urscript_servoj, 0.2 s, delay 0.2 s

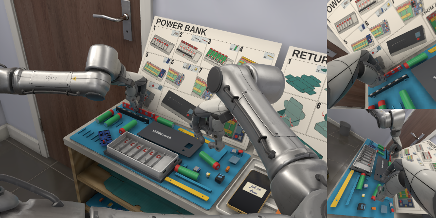R joints 58 53 -49 102 92 -65 -25, 651 -154 82, 0 0 -100, 21 98 0, 5, tips 17 36 122, 19 66 124, 7 47 80, -11 44 72. L joints 52 40 -57 99 27 -78 70, 736 156 28, 6 0 -100, -99 -9 -6, 0, tips 17 -43 134, 18 -59 135, 7 -48 72, -11 -44 63. Torso joints 650. Base. Camera 65 -489 604, 66 53 -53, 63 -78 0
servoj([1.0058, 0.9273, -0.8626, 1.7819, 1.6114, -1.1392, -0.4407]) # right
rq_move(244) # right
set_thumb([0.017, 0.036, 0.122]) # right
set_index([0.019, 0.066, 0.124]) # right
set_middle([0.007, 0.047, 0.080]) # right
set_ring([-0.011, 0.044, 0.072]) # right
servoj([0.9119, 0.6905, -0.9938, 1.7239, 0.4728, -1.3624, 1.2240]) # left
rq_move(255) # left
set_thumb([0.017, -0.043, 0.134]) # left
set_index([0.018, -0.059, 0.135]) # left
set_middle([0.007, -0.048, 0.072]) # left
set_ring([-0.011, -0.044, 0.063]) # left
set_torso([0.650])
set_base([0.000, 0.000, 0.0000])

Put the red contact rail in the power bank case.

servoj([1.0056, 0.9278, -0.8624, 1.7828, 1.6114, -1.1391, -0.4403]) # right
set_index([0.019, 0.065, 0.124]) # right
set_ring([-0.010, 0.043, 0.072]) # right
servoj([0.9354, 0.6917, -0.9754, 1.7765, 0.4946, -1.4299, 1.2326]) # left
set_thumb([0.018, -0.055, 0.129]) # left
set_index([0.020, -0.048, 0.131]) # left
set_middle([0.007, -0.048, 0.069]) # left
set_ring([-0.011, -0.045, 0.061]) # left
set_base([0.000, 0.000, 0.0004])
